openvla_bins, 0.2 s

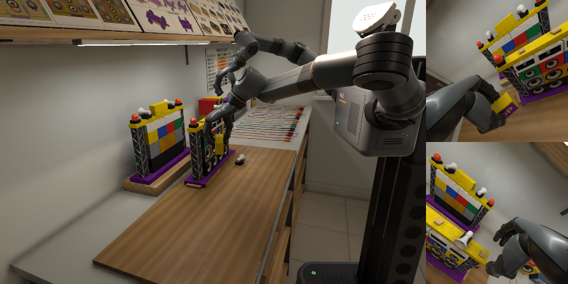R 57 -223 1177, 5 94 33, -92 -8 38, 45, tips 17 16 124, 26 77 125, 6 77 125, -15 77 121. L 20 -6 872, 5 94 34, 99 -1 -12, 21, tips 17 -27 123, 25 -65 125, 6 -64 124, -14 -63 121. Base. Camera 508, -5 -94 -34

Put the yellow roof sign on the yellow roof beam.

150 113 164 128 126 128 104 129 132 128 128 127 128 128 128 128 128 128 128 122 96 158 128 140 131 16 128 128 128 128 128 128 128 128 128 128 128 128 128 128 128
